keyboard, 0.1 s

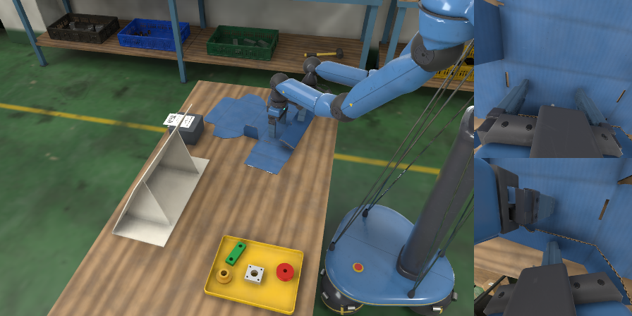R 237 990 1291, -16 95 -28, 12 30 95, 0. L 133 1012 1257, -1 100 0, 49 0 87, 94. Base. Camera 1027, -3 69 73, 100 4 0

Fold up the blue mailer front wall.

-
